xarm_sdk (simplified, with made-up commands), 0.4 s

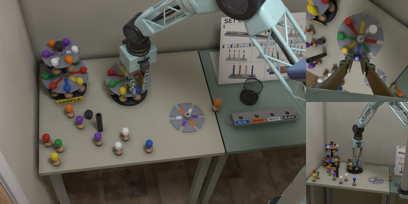R 596 608 908, 0 0 -100, 38 -92 0, 28. Camera -424 761 2296, 55 -12 -82, -15 -99 5
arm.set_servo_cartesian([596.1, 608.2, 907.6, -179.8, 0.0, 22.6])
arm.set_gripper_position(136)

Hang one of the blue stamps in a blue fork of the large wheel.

arm.set_servo_cartesian([592.9, 625.0, 906.4, -179.6, 0.1, 14.7])
arm.set_gripper_position(127)
